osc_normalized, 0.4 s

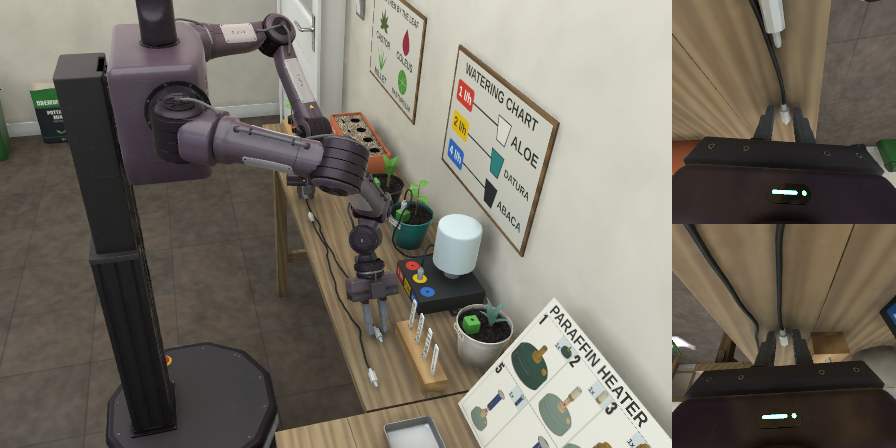R 451 -341 18, 2 -52 -86, 100 6 -1, 23. L 415 244 17, 9 38 -92, -97 24 1, 26. Base. Camera 81 -1251 1000, 23 78 -58, 97 -26 3

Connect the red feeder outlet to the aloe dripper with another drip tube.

[0.000, 0.000, 0.000, 0.000, 0.000, 0.000, 1.00, 0.000, 0.000, 0.000, 0.000, 0.000, 0.000, 1.00, 0.000, 0.000, 0.000]
